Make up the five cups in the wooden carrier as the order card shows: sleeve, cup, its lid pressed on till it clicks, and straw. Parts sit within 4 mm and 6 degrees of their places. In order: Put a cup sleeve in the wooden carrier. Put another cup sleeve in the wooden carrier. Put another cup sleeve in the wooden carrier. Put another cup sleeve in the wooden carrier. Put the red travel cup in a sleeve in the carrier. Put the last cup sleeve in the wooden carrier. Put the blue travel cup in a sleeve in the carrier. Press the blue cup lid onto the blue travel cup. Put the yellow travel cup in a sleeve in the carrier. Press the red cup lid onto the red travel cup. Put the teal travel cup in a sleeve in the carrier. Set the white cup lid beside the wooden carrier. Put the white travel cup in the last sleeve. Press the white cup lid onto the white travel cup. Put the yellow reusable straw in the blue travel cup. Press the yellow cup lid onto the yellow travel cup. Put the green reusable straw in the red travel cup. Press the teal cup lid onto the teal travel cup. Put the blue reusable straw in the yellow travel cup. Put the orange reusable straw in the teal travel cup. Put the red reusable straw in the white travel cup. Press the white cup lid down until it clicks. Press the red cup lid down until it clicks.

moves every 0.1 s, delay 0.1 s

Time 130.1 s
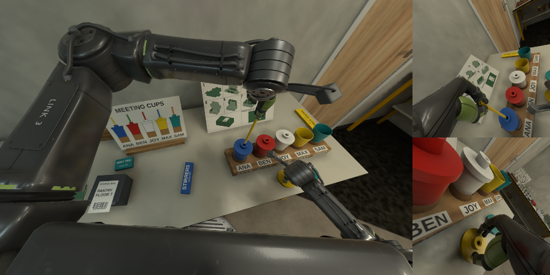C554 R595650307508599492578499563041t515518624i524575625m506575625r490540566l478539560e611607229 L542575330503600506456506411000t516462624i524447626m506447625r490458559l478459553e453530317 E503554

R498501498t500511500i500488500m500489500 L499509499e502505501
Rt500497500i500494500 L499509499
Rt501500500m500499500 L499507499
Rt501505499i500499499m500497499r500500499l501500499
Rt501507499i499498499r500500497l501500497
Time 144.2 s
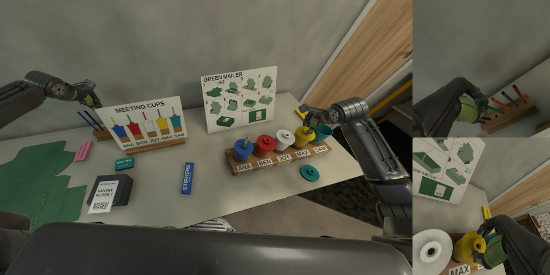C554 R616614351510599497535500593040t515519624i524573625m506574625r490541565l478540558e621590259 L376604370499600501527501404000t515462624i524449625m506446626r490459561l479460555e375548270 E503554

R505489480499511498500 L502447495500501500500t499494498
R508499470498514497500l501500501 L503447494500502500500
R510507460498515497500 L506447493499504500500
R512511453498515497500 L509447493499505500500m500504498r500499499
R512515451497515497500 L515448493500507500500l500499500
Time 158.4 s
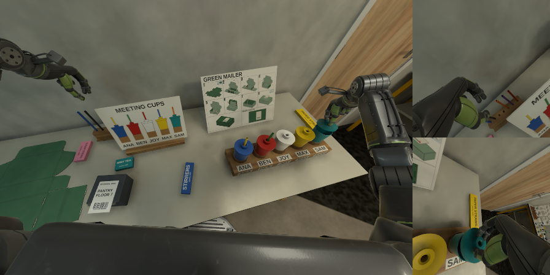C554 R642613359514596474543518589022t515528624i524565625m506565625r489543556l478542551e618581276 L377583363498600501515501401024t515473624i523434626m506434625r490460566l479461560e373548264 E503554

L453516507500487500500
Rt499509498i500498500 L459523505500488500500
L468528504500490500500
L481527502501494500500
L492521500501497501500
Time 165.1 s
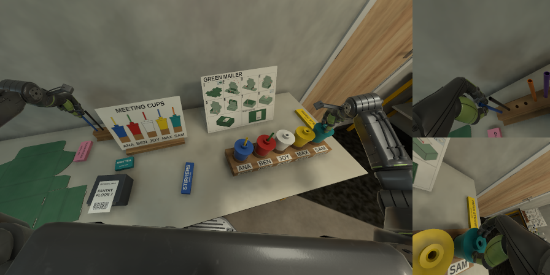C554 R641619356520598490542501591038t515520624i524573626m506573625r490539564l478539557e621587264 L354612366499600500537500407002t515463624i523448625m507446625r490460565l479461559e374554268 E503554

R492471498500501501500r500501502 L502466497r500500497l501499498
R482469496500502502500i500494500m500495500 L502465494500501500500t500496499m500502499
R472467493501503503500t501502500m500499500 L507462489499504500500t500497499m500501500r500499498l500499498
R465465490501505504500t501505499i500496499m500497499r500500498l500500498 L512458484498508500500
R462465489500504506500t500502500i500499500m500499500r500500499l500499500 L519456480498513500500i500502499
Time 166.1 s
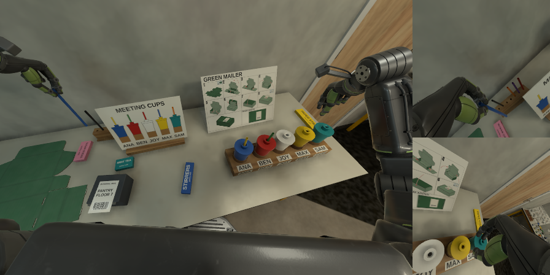C554 R608585350506599491540506591024t515527624i524566626m506567625r490540566l479539560e620578275 L372570352499600495502495400000t515463624i524448625m506447625r491459560l479460554e372546259 E503554

R453478502503497504500e498478517 L549477484499516500500
R452484504504503503500e493481520 L553484486500514500500
R455492505505505502500e491484519 L555491489501512499500
R460500505504506501500e491488517 L555496491502510499500
R470505503503505501500e493492512 L556500493502509499500
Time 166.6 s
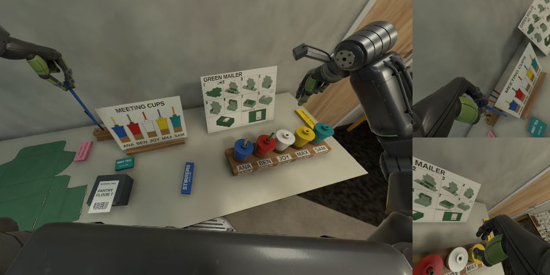C554 R585577352501600497539502592024t515527624i524566626m506567625r490540566l479539560e618569283 L396561346497600496478496403000t515463624i524448625m506447625r490458559l479460554e372545260 E503554

R480506500e496493507 L557503494502509499500t500496499i499502499
R488505499501501501500e499494503 L557505497502510498500t500497499e506496516
R493504499e499497502 L556507499501510498500r500500501l500500501
R497502499e500496501 L552510500501509499500
R499500499500500500500e502494500 L546514501500508499500i500502500m500501500
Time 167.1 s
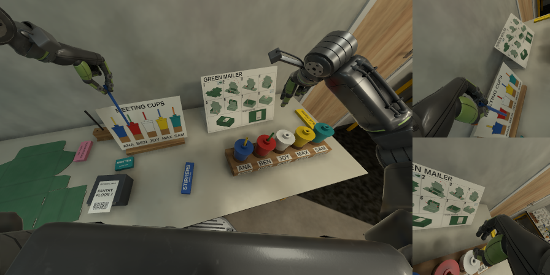C554 R574580353500600500544500590024t515527624i524566626m506567625r490540566l479539560e616565287 L427564344499600500460500408000t515463624i523448625m506447625r490458559l478460554e374544267 E503554

R500499499 L534515501500506499500
L522514500500503500500
L510508498
L502502498
hold
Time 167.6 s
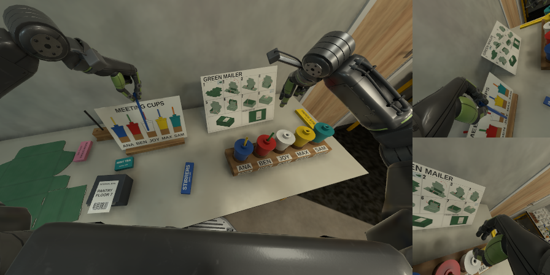C554 R573580353500600500544500590024t515527624i524566626m506567625r490540566l479539560e616564286 L443571345499600500452499412000t515463624i524448626m506447625r490458560l478460555e377544275 E503554

L500499499
hold
hold
R501500499
hold
R501499499
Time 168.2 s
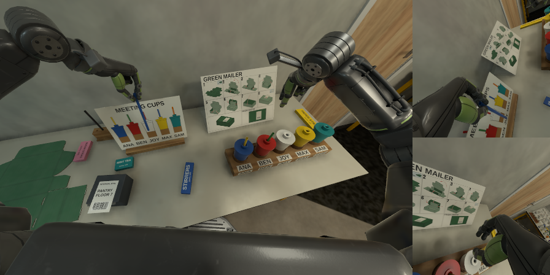C554 R573580353500600500544500590024t515527624i524566626m506567625r490540566l479539560e616564286 L443571345499600500452500412000t515463624i524448626m506447625r490458560l478460555e377544275 E503554

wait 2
B500500501
B502503507
B506507519
B510512532
B514516544
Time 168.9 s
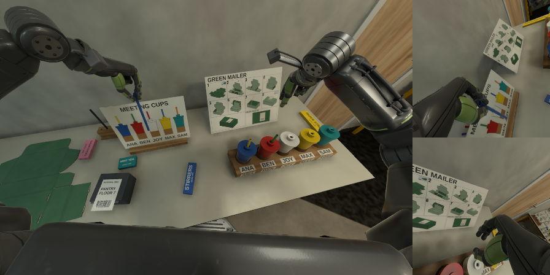C554 R573580354500600500544500590024t515527624i524566626m506567625r490540566l479539560e615564287 L442570346498600500452500412000t515463624i524448626m506447625r490458560l478460555e376544276 E503554

B517521555
B519524563
B521526569
B522527573
B521528574
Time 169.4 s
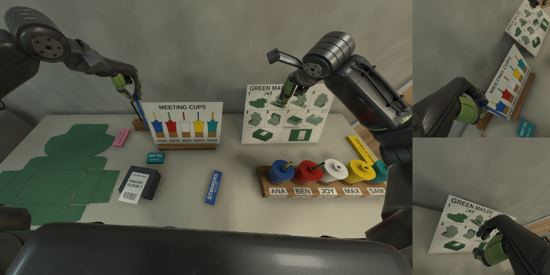C554 R573580353500600500544500590024t515527624i524566626m506567625r490540566l479539560e616564286 L443571345499600500452500412000t515463624i524448626m506447625r490458560l478460555e377544275 E503554

B521528571
B520526567
B518523561
B516519553
B513515542
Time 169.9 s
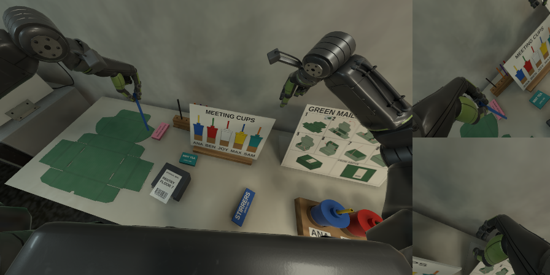C554 R573580353500600500544500590024t515527624i524566626m506567625r490540566l479539560e617564286 L443571345499600500452500412000t515463624i524448626m506447625r490458560l478460555e378544274 E503554

B509511529
B505506516
hold
hold
hold
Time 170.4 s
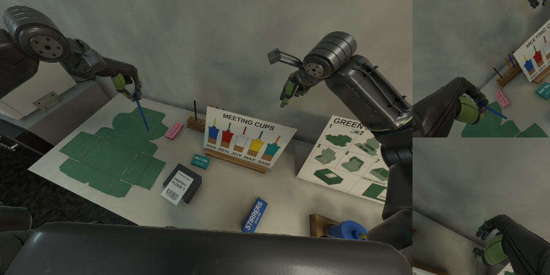C554 R574580353500600500544500590024t515527624i524566626m506567625r490540566l479539560e617564286 L443571345499600500452500412000t515463624i524448626m506447625r490458560l478460555e378544275 E503554

hold
hold
hold
hold
hold
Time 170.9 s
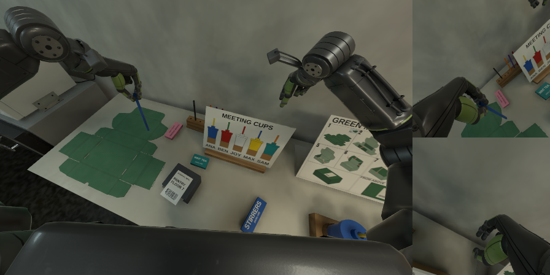C554 R573580353500600500544500590024t515527624i524566626m506567625r490540566l479539560e617564286 L443571345499600500452500412000t515463624i524448626m506447625r490458560l478460555e378544275 E503554

hold
R494493501e497491506
R485488505e490486514
R472493510e482487521
R461502514e474489526
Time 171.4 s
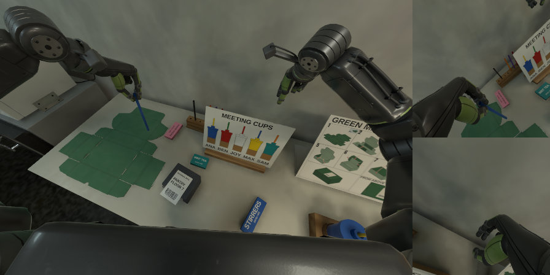C554 R566577356500600500544500590024t515527624i524566626m506567625r490540566l479539560e612559292 L443571345499600500452500412000t515463624i524448626m506447625r490458560l478460555e377544275 E503554

R455510517e469496527
R453513518e464502527
R453515517500501500500e461505525
R454515517e460505522
R454515517
